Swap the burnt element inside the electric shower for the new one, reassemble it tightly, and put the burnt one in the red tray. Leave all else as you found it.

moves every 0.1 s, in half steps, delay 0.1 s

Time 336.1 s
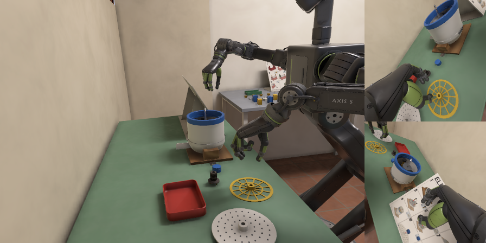C518 R535557554500600500425500434032t515523624i524570626m506571625r490541566l479539559e598522631 L546590421498600499588501452034t515478624i524429625m506429625r490460566l479460559e633539371

L500522494501500499500
L501514499
hold
L501500501
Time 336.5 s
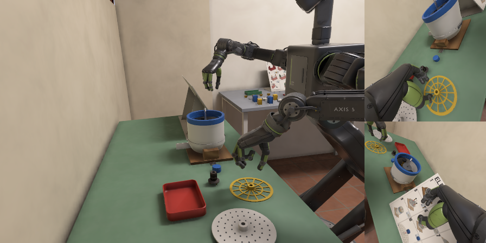C518 R535557554500600500425500434032t515523624i524570626m506571625r490541566l479539559e598522631 L546594420499600500588500452034t515478624i524429625m506429625r490460566l479460559e633539371

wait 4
L501498501
hold
L500498503
hold
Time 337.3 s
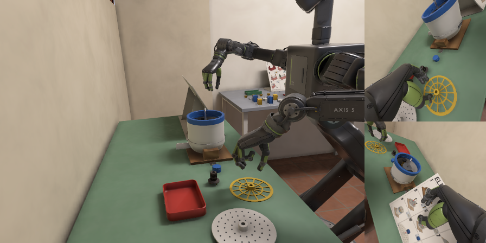C518 R535557554500600500425500434032t515523624i524570626m506571625r490541566l479539559e598522631 L546594420499600500588501452034t515478624i524429625m506429625r490460566l479460559e632539371

L501498501
hold
L503512500
L501534499
L500548497e485482498
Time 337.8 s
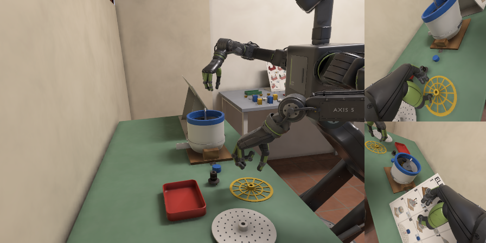C518 R535557554500600500425500434032t515523624i524570626m506571625r490541566l479539559e598522631 L546597420500600500588500452034t515478624i524429625m506429625r490460566l479460559e632539371

L499548499
L500542500
L500532500500500500500
L503526500
